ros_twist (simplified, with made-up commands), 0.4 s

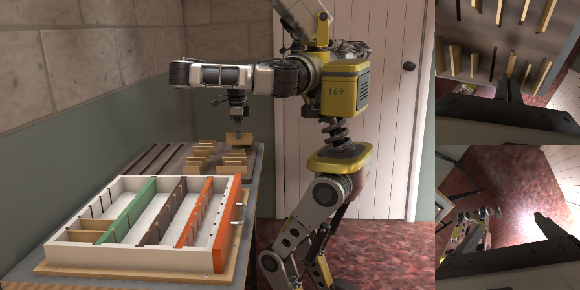R 270 -395 210, 0 0 -100, 0 -100 0, 110. L 311 59 63, 0 0 -100, 44 -90 0, 5. Base. Camera -431 1212 455, 57 -77 -30, -82 -58 -6

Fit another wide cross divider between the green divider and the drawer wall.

right_twist: {linear: {x: 0.000, y: 0.000, z: 0.000}, angular: {x: 0.00, y: 0.00, z: 0.00}}
right_gripper: {position: 0.110}
left_twist: {linear: {x: -0.001, y: 0.164, z: 0.091}, angular: {x: 0.00, y: 0.00, z: 0.00}}
left_gripper: {position: 0.000}
cmd_vel: {linear: {x: 0.000, y: 0.000}, angular: {z: 0.000}}
